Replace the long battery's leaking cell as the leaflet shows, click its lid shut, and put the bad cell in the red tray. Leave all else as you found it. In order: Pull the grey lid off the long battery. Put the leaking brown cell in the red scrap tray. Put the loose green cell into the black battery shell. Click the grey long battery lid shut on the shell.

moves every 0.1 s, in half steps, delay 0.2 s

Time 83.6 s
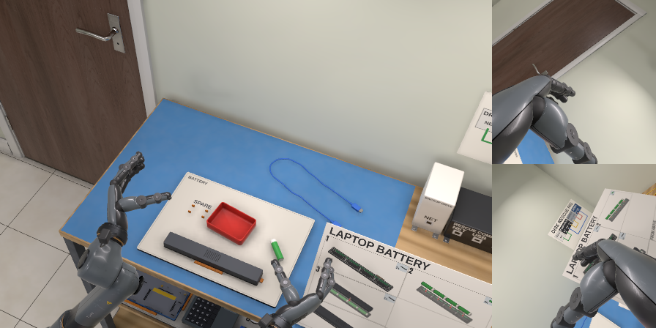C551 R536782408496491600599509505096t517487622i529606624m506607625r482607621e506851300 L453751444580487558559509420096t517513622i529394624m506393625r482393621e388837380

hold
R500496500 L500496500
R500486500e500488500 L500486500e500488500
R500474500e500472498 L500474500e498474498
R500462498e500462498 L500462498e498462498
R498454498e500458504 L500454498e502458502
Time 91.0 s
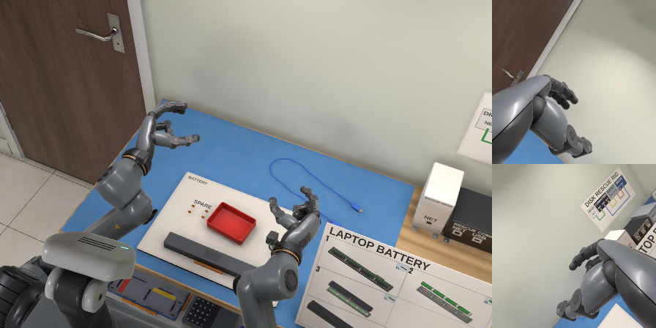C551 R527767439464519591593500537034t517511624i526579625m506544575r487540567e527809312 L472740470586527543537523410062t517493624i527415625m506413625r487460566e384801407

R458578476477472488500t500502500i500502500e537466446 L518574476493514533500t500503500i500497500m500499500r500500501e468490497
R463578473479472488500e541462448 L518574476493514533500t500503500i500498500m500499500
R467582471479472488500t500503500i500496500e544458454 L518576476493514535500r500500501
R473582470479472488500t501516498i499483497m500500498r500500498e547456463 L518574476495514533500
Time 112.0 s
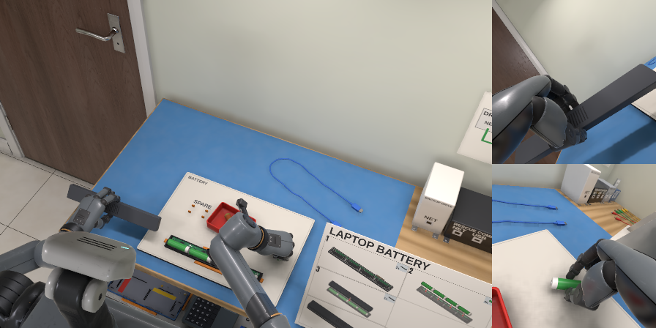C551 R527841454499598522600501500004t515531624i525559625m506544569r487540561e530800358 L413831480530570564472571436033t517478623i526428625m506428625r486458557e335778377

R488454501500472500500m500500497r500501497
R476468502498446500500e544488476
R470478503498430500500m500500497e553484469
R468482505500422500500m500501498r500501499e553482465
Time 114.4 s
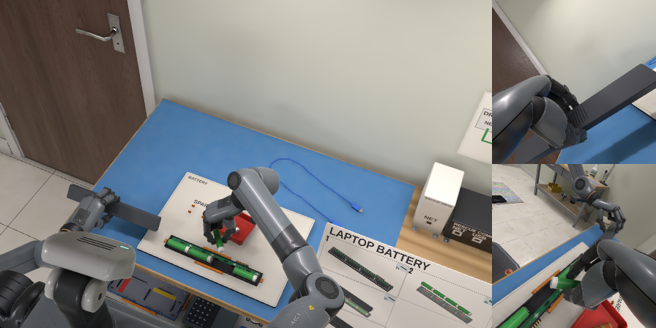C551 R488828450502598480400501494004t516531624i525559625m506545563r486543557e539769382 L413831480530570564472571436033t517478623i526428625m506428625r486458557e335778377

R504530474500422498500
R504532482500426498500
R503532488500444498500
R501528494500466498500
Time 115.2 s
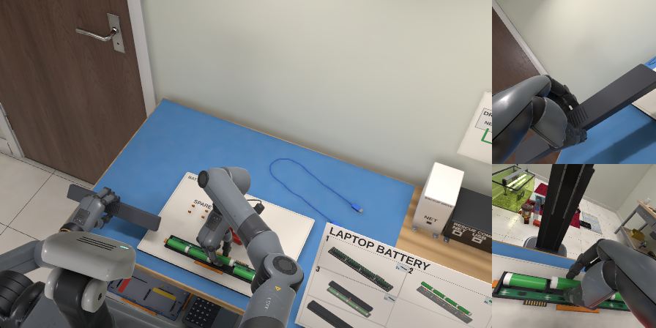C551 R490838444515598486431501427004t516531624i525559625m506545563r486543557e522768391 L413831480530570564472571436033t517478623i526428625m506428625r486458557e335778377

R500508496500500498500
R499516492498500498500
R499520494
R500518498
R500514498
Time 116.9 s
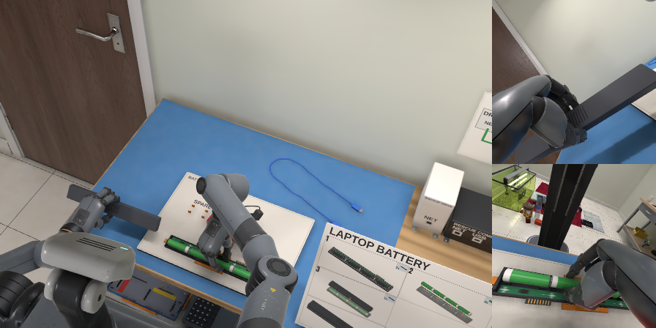C551 R490843443517598486431501427005t517531623i525560625m506545563r486543557e519770391 L413831480530570564472571436033t517478623i526428625m506428625r486458557e335778377

R502460498502504502500t500498500i500502500e536484497 L552486479484502505500e517528486
R502448498504506504500t500497500i500505500m500500502r500499501 L562482474481500508500e506502522
R511442489509512507500t500496500i500506500m500500506r500499505 L572486471477500510500e497478558
R525436470513518509500m500498507r500498506 L577494467473500513500e503470580
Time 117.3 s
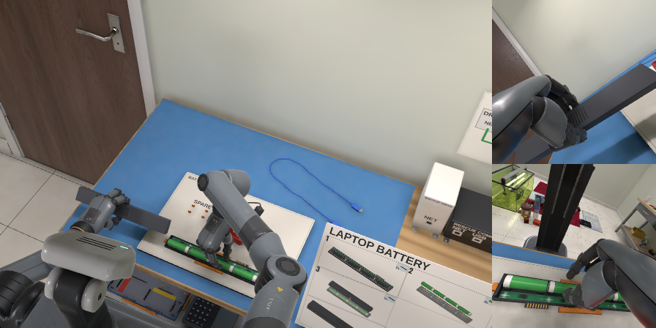C551 R490836443515598487429502429009t517528624i525563625m506545563r486543557e526768390 L424829475527578556469562428033t517478623i526428625m506428625r486458557e338782376

R542432452517522510500m500499507r500498506 L583496464471500513500e516480585
R549432439519524510500m500500506r500499505 L587494462471502513500e532496581
R552436431521524508500 L589494462469502513500
R554440431521524508500r500500502 L591496461469502513500
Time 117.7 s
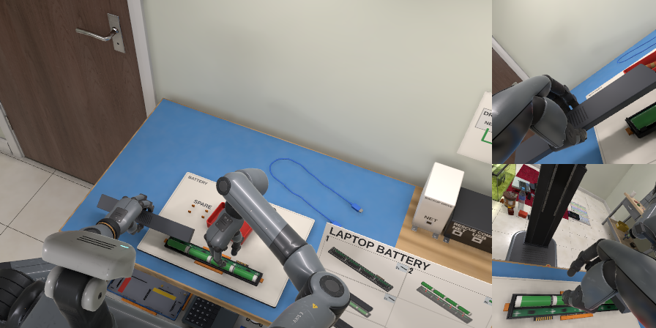C551 R497821434508600499419505441013t517526623i525567625m506543572r487540564e551767374 L442828468520590538464543417033t517478623i526428625m506428625r486458557e342779394

R558446432521524506500m500500501 L591498461469502513500
R564454434522524504500 L591498463469502513500e582530561
R570464437522524502500 L591502463469502513500e590528558
R573474443520522500500 L591508463469502513500e599528551
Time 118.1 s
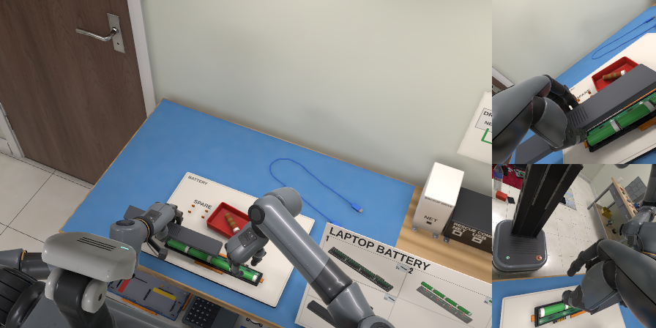C551 R510809420505599515410511459013t517526623i525567625m506544575r487540566e568761348 L461828459512598515460519410033t517478623i526428625m506428625r486458557e357786408

R566484454516518499500 L583514466475500510500e592526536
R555490467514514497500 L574522471484500505500e578524519
R536496479508510497500 L554530477e555520505
R515498491 L529530487
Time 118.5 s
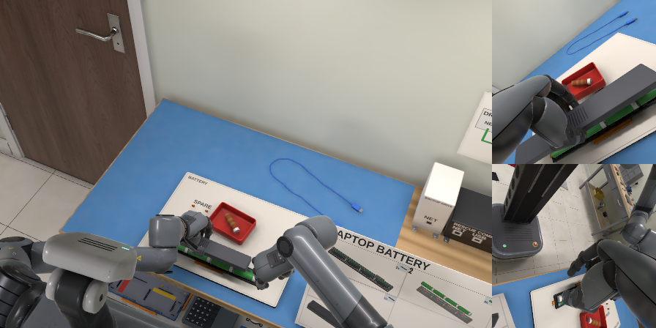C551 R524805409509596528405516474013t517526623i525567625m506544575r487540566e574750324 L480832450504600497459499409033t517478623i526428625m506428625r486458557e377792416

R502500500 L512524495
R500500502500500500500
hold
hold
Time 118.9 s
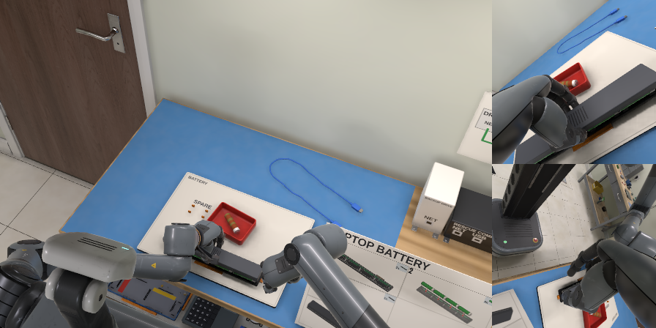C551 R526805409509595529404517476013t517526623i525567625m506544575r487540566e574748321 L484837449504600496459498409033t517478623i526428625m506428625r486458557e382794415

hold
L500504500
L500510500498500498500
L500514500
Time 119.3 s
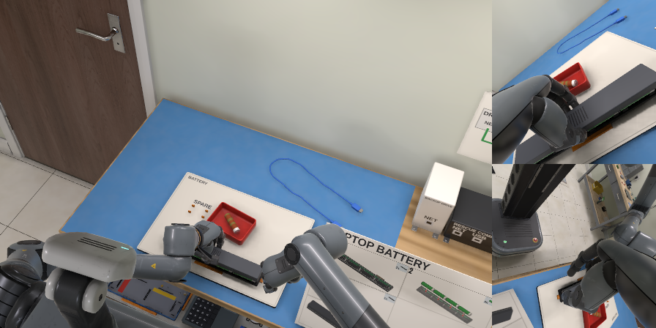C551 R526805408509595529404517476013t517526623i525567625m506544575r487540566e574748321 L484837449504600496459499409033t517478623i526428625m506428625r486458557e381794415

L500514500
L500514500
L500512500
L500512500
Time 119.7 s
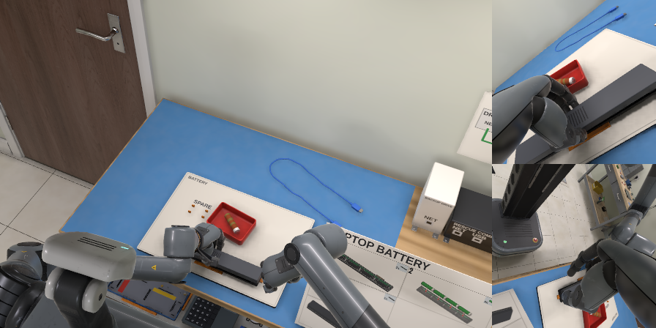C551 R526805408509595529404517476013t517526623i525567625m506544575r487540566e574748321 L484840449505600495459498409033t517478623i526428625m506428625r486458557e381795414

L500514500
L500514500
L498520500
L498522500
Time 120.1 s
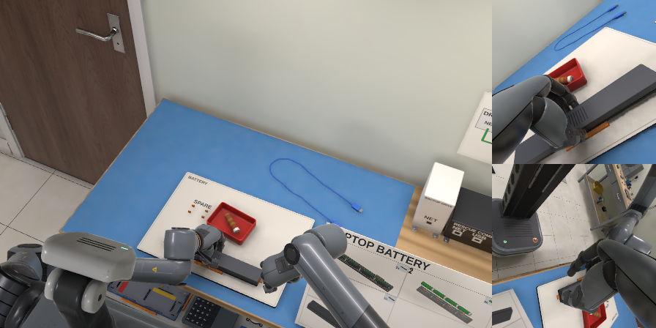C551 R526805408510595529404517476013t517526623i525567625m506544575r487540566e574748321 L484841449505600496459499409033t517478623i526428625m506428625r486458557e381795414

L498524500
L500524500
L500522498
L498514498
L498506498
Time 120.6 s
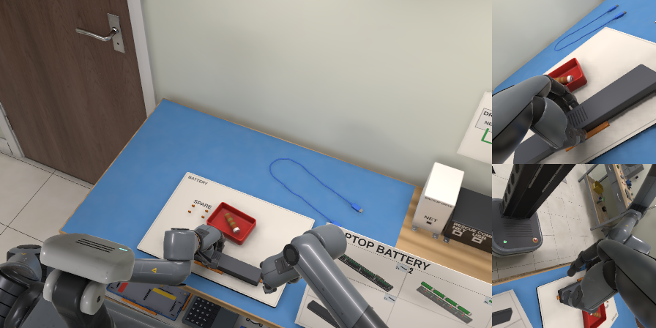C551 R526805408510595529404517476013t517526623i525567625m506544575r487540566e574748321 L484842449506600496459499409033t517478623i526429624m506428624r486458557e381795413

L500500498
L500494498
hold
hold
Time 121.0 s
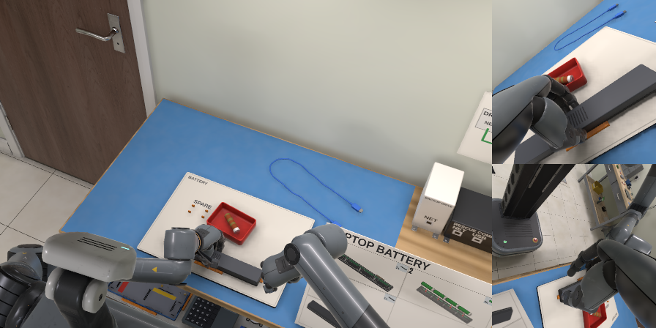C551 R526805409509595529404517476013t517526623i525567625m506544575r487540566e574748321 L484842449505600495459498409033t517478623i526428624m506428625r486458557e381795414

L500500500
L500502500
hold
hold
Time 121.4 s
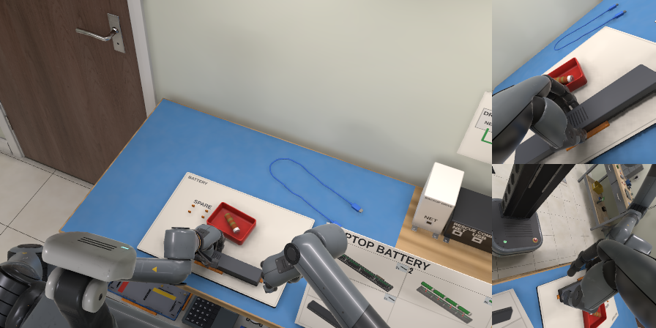C551 R526805408509595529404517476013t517526623i525567625m506544575r487540566e574748321 L484842449505600496459498409033t517478623i526428625m506428625r486458557e381795413

Lt502479495i499510498m500510497
L500498498t499500500i500501500m500501500
Lt500501500i500499500m500499500
L500496500t500501500i500499500m500499500
L500488500t500501500i500498500m500498500
L500474500502502500500t500502500i500498500m500498500
L498460498506502495500t501508500i501492500m500493500r500501504e491488509
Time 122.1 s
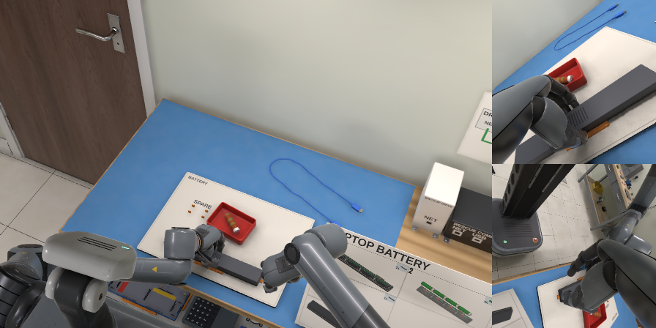C551 R526805408509595529404517476013t517526623i525567625m506544575r487540566e574748321 L484841449505600495459498409039t516481624i526426625m506426625r486458557e381795414

L496448498509500491500t500506500i501494500m500495500r500502506e480488506
L484446498515500485500t500503500i500498500r500502507
L470450497520502480500m500500499r500501505
L453458496524502476500r500500504
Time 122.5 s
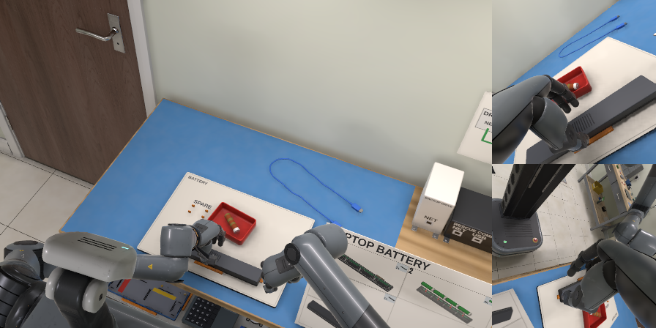C551 R526805408509595529404517476013t517526623i525567625m506544575r487540566e574748321 L484831449510599501458505409051t517487624i527419625m506420625r487459561e376793414

L442466497524502476500
L438472498524504476500
L438474498524502476500
L437478496524502476500
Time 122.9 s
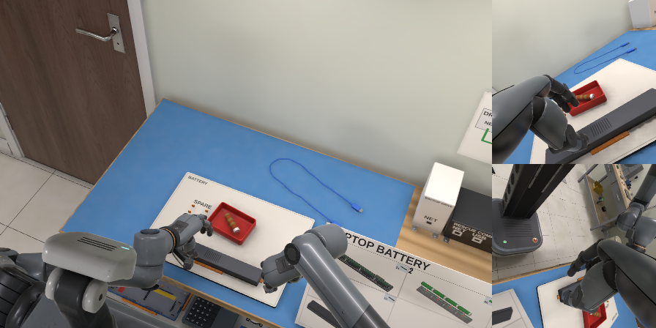C551 R526805408509595529404517476013t517526623i525567625m506544575r487540566e574748321 L473822449527594518460528413050t517487624i527421625m506420624r487460566e358790404

L437480496524502474500t500499500e427468425
L437480496524502474500
L438480498524504476500
L442482497522504478500
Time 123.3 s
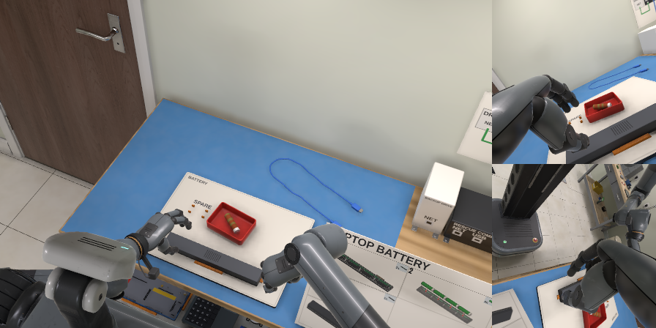C551 R526805408509595529404517476013t517526623i525567625m506544575r487540566e574748321 L460816448545583534466551421049t517486624i527421625m506420624r487460566e342783388

R500500500 L443486497520502478500e481500399
L445492497518500480500e478482434
L450496499517500484500e472456483
L464496501513502487500e476458506
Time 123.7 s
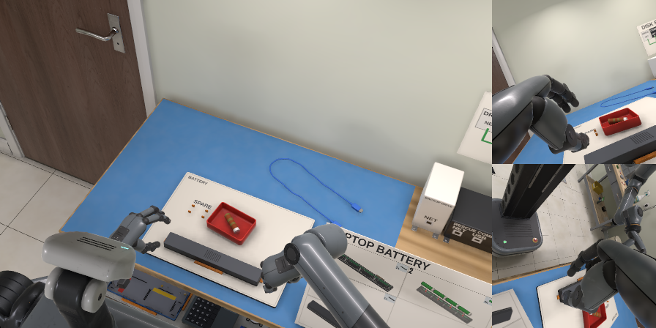C551 R526805408509595529404517476013t517526623i525567625m506544575r487540566e574748321 L448811448558568545474568432049t517486624i527421625m506420624r487460566e336780369

hold
hold
hold
hold
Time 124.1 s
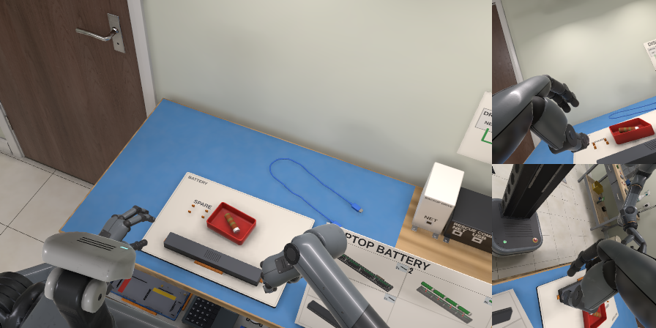C551 R526805409509595529404517476013t517526623i525567625m506544575r487540566e574748321 L442810448563560550479575437049t517486624i527421625m506420624r487460566e333775370

hold
hold
hold
hold
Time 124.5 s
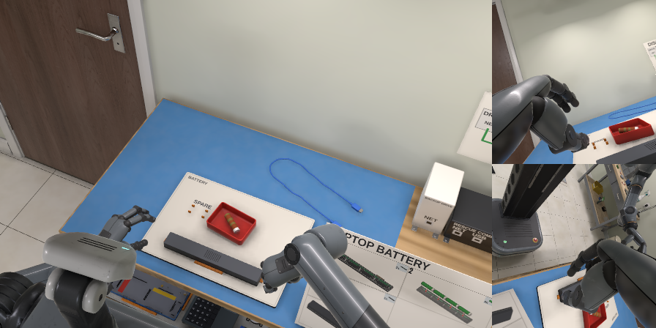C551 R526805408509595529404517476013t517526623i525567625m506544575r487540566e574748321 L442810448563560549478575437049t517486624i527421625m506420624r487460566e333775370

hold
hold
hold
hold
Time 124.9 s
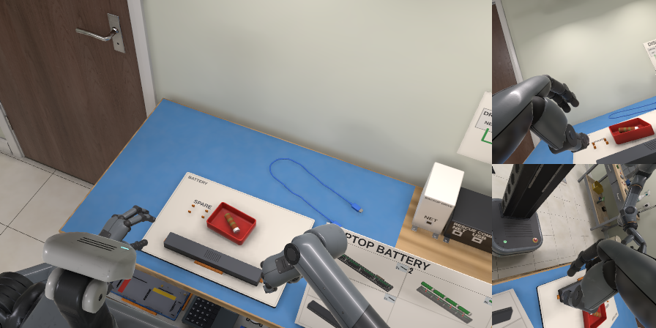C551 R526805408509595529404517476013t517526623i525567625m506544575r487540566e574748321 L443810448563560549478575437049t517486624i527421625m506420624r487460566e333775370

hold
hold
hold
hold
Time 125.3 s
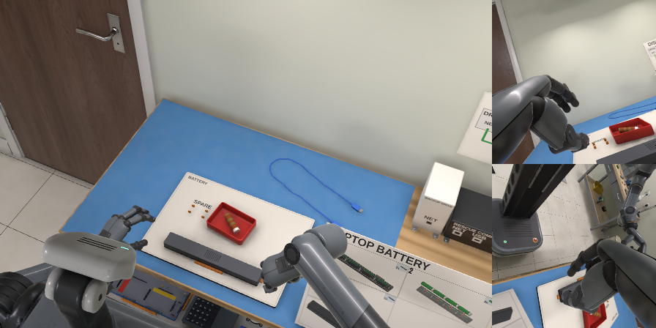C551 R526805408509595529404517476013t517526623i525567625m506544575r487540566e574748321 L442810448563560549478575437049t517486624i527421625m506420624r487460566e333775370

done
